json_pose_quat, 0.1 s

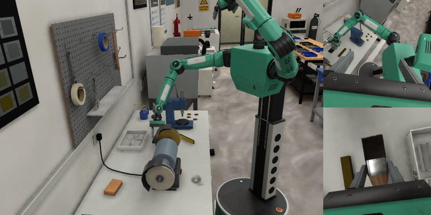R 668 -341 71, 28 39 -87, 82 -58 1, 51. L 386 40 932, -31 -68 -66, -95 21 23, 110. Camera 1436 1291 1029, -42 -83 -37, -88 47 -5
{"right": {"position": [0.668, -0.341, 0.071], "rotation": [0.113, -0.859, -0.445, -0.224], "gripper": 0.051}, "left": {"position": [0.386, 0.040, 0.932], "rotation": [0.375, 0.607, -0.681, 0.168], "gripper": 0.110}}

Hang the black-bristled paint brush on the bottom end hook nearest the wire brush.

{"right": {"position": [0.669, -0.341, 0.075], "rotation": [0.111, -0.858, -0.450, -0.223], "gripper": 0.042}, "left": {"rotation": [0.374, 0.607, -0.681, 0.168]}}
